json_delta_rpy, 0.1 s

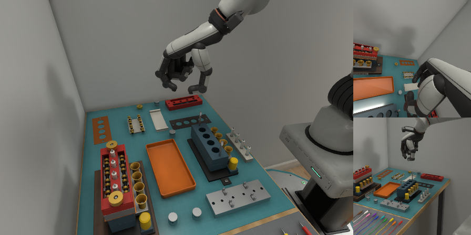R 615 -46 181, 2 6 -100, 89 -46 -1, 16, tips 25 40 155, 24 94 156, 9 61 105, -14 57 94, -30 56 85. Base. Camera 713 451 462, -13 -80 -59, -99 15 1

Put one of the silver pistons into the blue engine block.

{"arm": {"position": {"x": 6.7, "y": -3.8, "z": -13.4}, "rotation": {"roll": -0.4, "pitch": 0.1, "yaw": 5.2}}}
